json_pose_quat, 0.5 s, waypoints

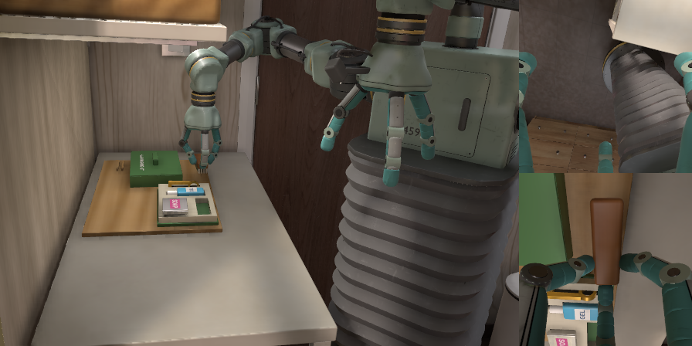R 168 -551 75, 0 -1 -100, -35 94 -1, 29, tips 0 -21 146, 21 12 146, -19 11 146. L 452 26 294, 0 0 -100, 0 -100 0, 142, tips 0 82 147, 71 -41 147, -71 -41 147. Base. Camera 1067 247 488, -78 -53 -34, -58 81 6
{"right": {"position": [0.168, -0.551, 0.075], "rotation": [0.003, 0.176, -0.984, 0.005], "gripper": 0.029, "thumb": [0.000, -0.021, 0.146], "index": [0.021, 0.012, 0.146], "middle": [-0.019, 0.011, 0.146]}, "left": {"position": [0.452, 0.026, 0.294], "rotation": [0.001, -1.000, 0.000, 0.001], "gripper": 0.142, "thumb": [0.000, 0.082, 0.147], "index": [0.071, -0.041, 0.147], "middle": [-0.071, -0.041, 0.147]}, "base": [0.000, 0.000, 0.000]}

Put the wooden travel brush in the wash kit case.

{"right": {"position": [0.298, -0.428, 0.085], "rotation": [0.011, 0.148, -0.989, 0.010], "gripper": 0.014, "thumb": [0.000, -0.014, 0.143], "index": [0.012, 0.005, 0.142], "middle": [-0.012, 0.007, 0.143]}, "left": {"rotation": [0.000, -1.000, 0.000, 0.001]}}
